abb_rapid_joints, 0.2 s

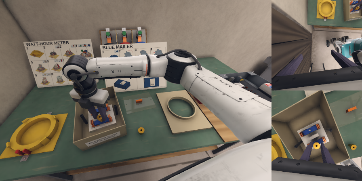R joints 87 5 -87 83 -94 92 -68, 443 41 75, 0 0 -100, -56 -83 0, 36. L joints 150 -8 74 97 27 98 76, 139 506 413, 0 0 -100, 0 -100 0, 128. Torso joints 377. Base. Head -20 44. Camera 147 -28 490, 68 -25 -69, -34 -94 0
T_ROB_R: MoveAbsJ [86.7,4.8,-87.3,82.9,-93.7,92.1,-67.9], vmax, fine, tool0;
T_ROB_R: g_MoveTo 35.9;
T_ROB_L: MoveAbsJ [149.7,-7.7,73.6,97.4,27.1,98.1,75.9], vmax, fine, tool0;
T_ROB_L: g_MoveTo 128.0;
Set_torso [376.7];
Set_base [0.0,0.0,0.0];
Set_head [-20.1,44.0];

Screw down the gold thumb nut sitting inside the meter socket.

T_ROB_R: MoveAbsJ [87.2,4.9,-87.9,83.0,-93.2,91.5,-97.3], vmax, fine, tool0;
